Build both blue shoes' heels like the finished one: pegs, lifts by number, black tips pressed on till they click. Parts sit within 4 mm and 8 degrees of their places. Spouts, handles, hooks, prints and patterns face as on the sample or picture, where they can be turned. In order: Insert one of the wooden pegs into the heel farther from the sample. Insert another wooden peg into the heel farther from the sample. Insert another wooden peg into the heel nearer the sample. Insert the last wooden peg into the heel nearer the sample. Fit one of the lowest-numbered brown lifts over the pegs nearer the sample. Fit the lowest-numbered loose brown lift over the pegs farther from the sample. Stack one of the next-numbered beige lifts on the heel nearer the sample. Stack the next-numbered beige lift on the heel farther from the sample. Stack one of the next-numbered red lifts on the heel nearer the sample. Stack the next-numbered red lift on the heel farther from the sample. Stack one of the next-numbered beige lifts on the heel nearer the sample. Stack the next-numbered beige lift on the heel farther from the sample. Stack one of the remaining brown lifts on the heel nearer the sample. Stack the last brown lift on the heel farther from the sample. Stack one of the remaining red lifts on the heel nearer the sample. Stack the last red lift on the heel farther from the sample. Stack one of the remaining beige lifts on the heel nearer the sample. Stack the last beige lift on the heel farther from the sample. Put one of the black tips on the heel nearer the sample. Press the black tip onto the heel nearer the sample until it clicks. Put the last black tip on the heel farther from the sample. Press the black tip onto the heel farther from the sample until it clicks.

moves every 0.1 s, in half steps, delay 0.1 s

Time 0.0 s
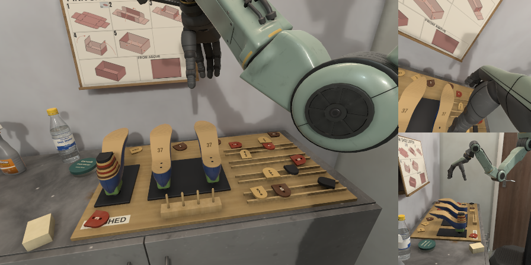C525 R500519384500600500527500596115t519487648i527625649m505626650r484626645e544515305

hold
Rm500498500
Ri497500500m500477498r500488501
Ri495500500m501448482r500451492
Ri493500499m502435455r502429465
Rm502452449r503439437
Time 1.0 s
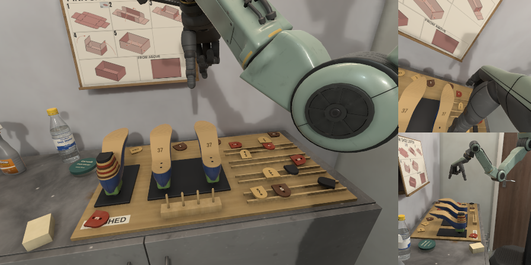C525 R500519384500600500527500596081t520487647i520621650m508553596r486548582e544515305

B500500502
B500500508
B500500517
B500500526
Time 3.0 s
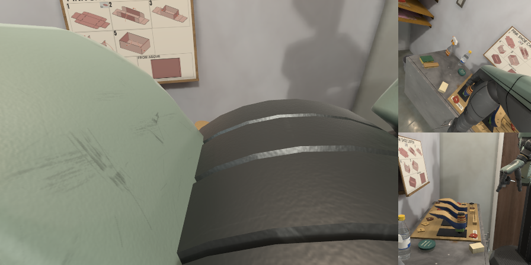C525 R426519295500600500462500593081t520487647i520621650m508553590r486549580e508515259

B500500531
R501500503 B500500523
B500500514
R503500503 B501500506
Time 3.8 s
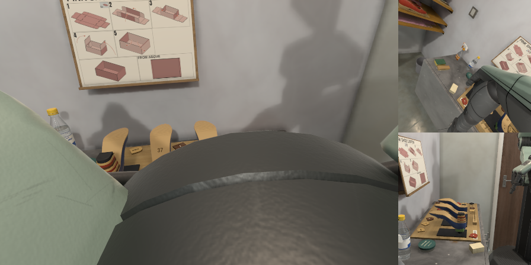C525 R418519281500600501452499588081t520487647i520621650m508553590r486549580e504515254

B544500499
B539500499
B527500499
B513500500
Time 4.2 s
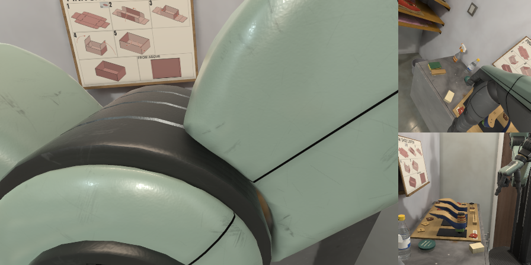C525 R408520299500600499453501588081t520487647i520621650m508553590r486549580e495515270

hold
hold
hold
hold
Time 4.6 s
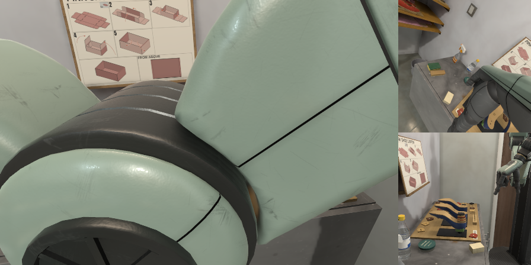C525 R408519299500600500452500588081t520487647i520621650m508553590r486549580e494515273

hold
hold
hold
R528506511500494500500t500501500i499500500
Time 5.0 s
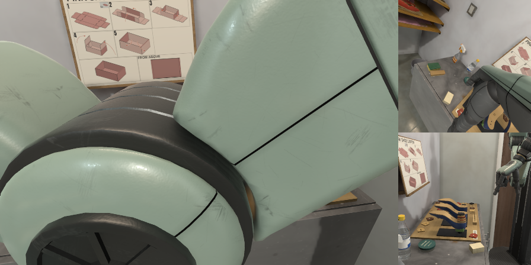C525 R408519300500600500453500588081t520487647i520621650m508553590r486549580e494515273

R555516528502490501500t500504501i500496500
R582528542502484501500t500507501i500493500
R601532549502480501500t500510501i500491500
R611532551502480501500t500511501i500491500
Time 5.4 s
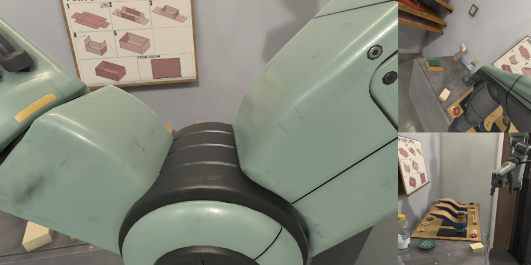C525 R419523305499600501446499584075t520491648i520616650m508553590r486549580e502524276

R611532551502480501500t500511500i500490500
R610536553502478501500t500511500i500489497
R609536555502478501500t500510499i500489491
R609534555503480499500t500509496i501490486
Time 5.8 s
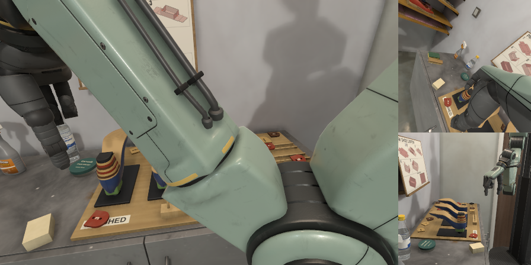C525 R446531318497600502431496573052t520506649i520601649m508553590r486549580e524539282

R608534552503480499500t500510489i502491484
R605534548502480501500t501511483i502491489
R602532547502480501500t502508484i502491495
R594528545502482501500t502508490i502490499
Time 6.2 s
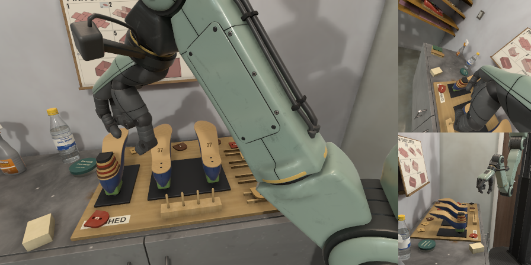C525 R470539329495600504421494560031t521520636i522588631m508553590r486549580e546547284

R586528542500484500500t501508496i501490500
R583528540500484500500t500510499i500494500
R581526539502484501500i500495499
R579524539502486501500t500505499
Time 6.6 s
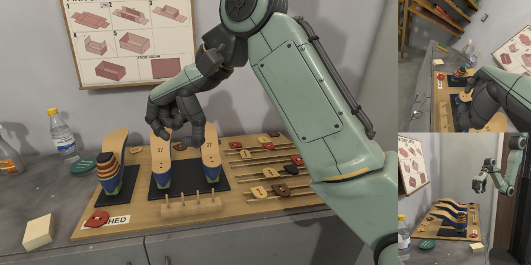C525 R487544338493600503414493550018t522528629i523578631m508553590r486549580e561550281

R570522534502488501500t500506500
R557518529500490500500t500498499i500497499r500500499
R540514518501492498500t501504498i502492497m500500497r500500497
R525508512501496498500t501500500i500500501m500499500r500500499
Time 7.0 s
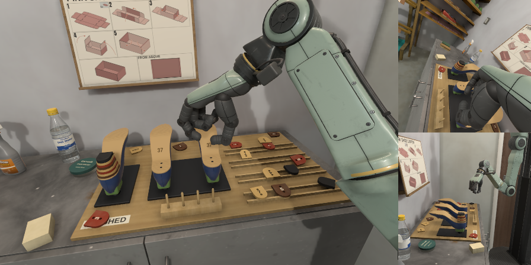C525 R504549346491600503409491541011t522534628i524575630m508553590r486549580e567551278

R511504505t500503501m500500501r500500501
Rt500500501i499502501m500500501r500500501
R500500500t499502500i499502500m500500501r500500501
Ri500501500
Rt500501500
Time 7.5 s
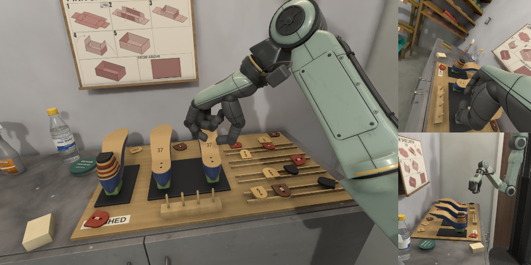C525 R506550347492600504409491540008t522537629i524574630m508552590r486549580e568551277

R500510500e499510502
R500524500e499524502
R500538500e500536500
R500548500e503542495
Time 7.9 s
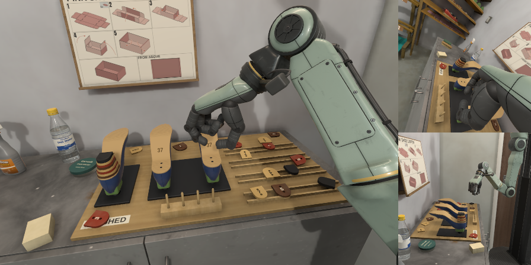C525 R506553347492600504409491540007t522537629i524575631m508552590r486548580e568553277

R500552500e503542493
R500546500e502540496
R500540500500498500500e500540500
R500536500e499540502
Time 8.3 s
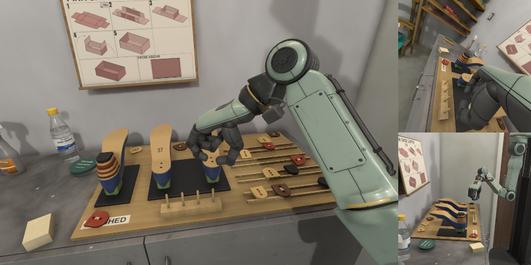C525 R506563347492600504409491540007t522537629i524575631m508552590r486548580e568562276

R500530500e497540505
R500518500e496532509
hold
hold
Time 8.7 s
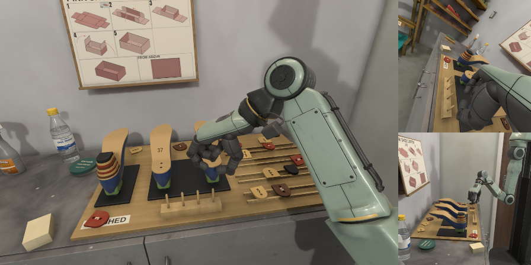C525 R506570347492600504408491539007t522537629i524575631m508552590r486548580e568570278

hold
hold
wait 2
R500504500
R499532502
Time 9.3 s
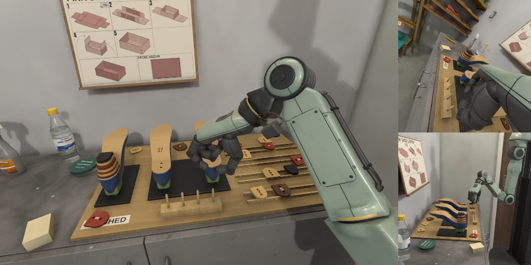C525 R506570347492600504408491539007t522537629i524575631m508552590r486548580e568571278

R499560502
R500568500500502500500
R500560500
R500544500
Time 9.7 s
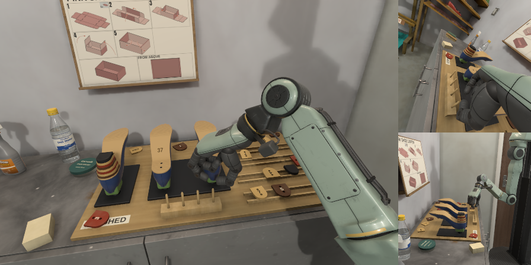C525 R506579347492600503408491539007t522537629i524575631m508552590r486548580e570571272

R500530500
R500514500
hold
hold
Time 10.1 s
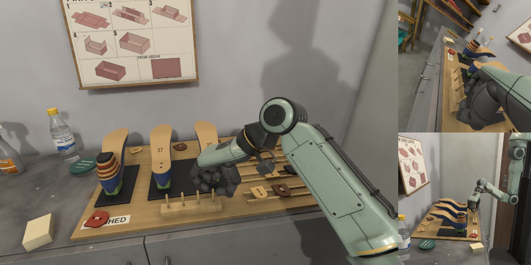C525 R506588347492600503409491540007t522537629i524575631m508552590r486548580e572571268

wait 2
Rt500503500i500496500
Rt500504500i500495500
Rt500504500i501495500
Rt500503500i501495500
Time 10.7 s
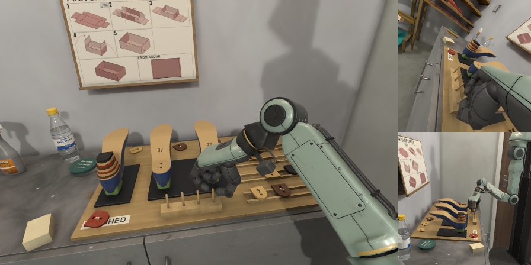C525 R506587347492600504409491540004t522539629i524573631m508552590r486548580e572571268

Rt500502500i501495500
Rt500503500i500495500
Rt500503500i500495500
Rt500504500i500496500
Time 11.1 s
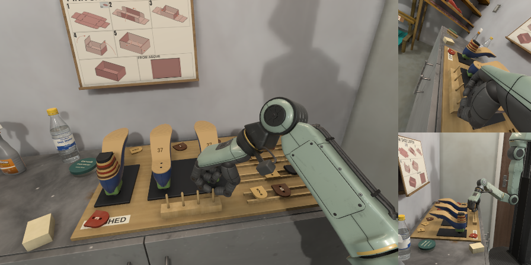C525 R506587347492600504409491540000t522543629i525567631m508552590r486548580e572571268

Rt500500499i500498499
Rt501502498i501497497m500500497r500500498
Rt501503497i501496496m500499496r500500496
Ri501497498
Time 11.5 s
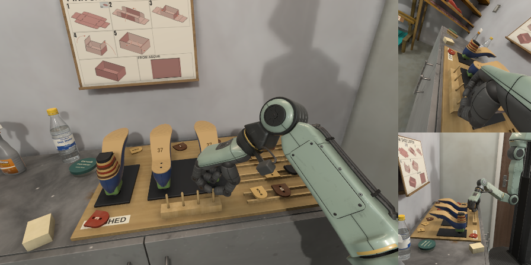C525 R506587347492600504409491540000t522543629i525565631m508552589r486549580e572571268

R500498500t500505499i500496499m500500496r500500496
R500490500m500500496r500500497
R500480500t500504499m500500496r500500497
R500470500i501496498m500500496r500501497
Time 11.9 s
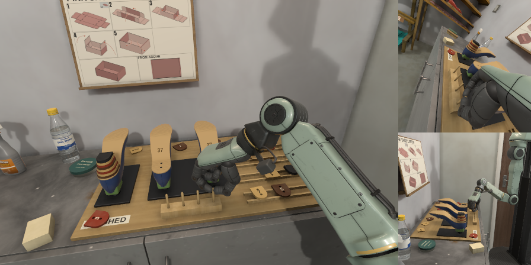C525 R506586347492600504409491540000t522544629i525564631m508552584r486549574e572571268

R500452504
R500430513m500500496r500501497
R500422529500504500500
R500428548500506500500m500501497r500501497
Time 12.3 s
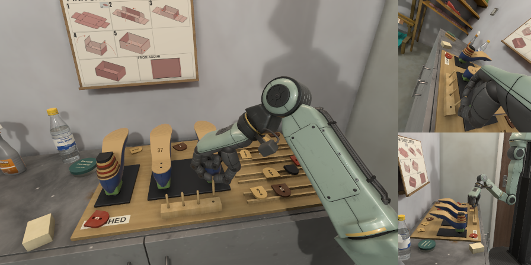C525 R506576348492600504409491540000t522544629i525564631m508552580r486550571e569571275

R501442569498506499500
R501458584498506499500
R501476584500506500500m500502499r500501499
R501494571500506500500
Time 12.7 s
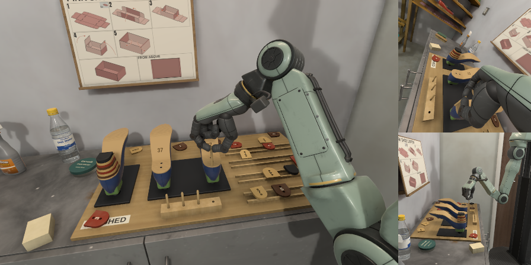C525 R506563363492600504411491544000t522544629i525564631m508553577r486551568e562568294

R501510547
R501518522503502499500
R501518507
R499510502
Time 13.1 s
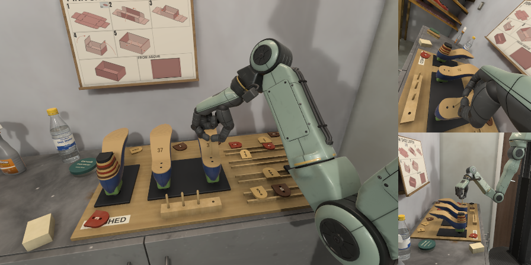C525 R506564374493600504412492547000t522544629i525564631m508554576r486551568e560566301

hold
hold
hold
hold
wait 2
